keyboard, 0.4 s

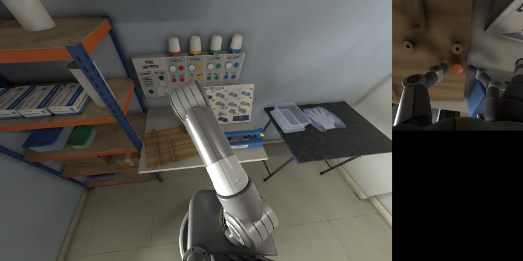R 7 799 610, 0 100 0, 96 0 28, 43, tips 0 -34 176, 30 124 157, 0 32 178, -30 122 159. Base. Camera 1683, 0 79 61, 100 0 0

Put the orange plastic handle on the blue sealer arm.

> f3 x5 thumb 0 4 0 middle 0 -4 0 ring 0 -2 1
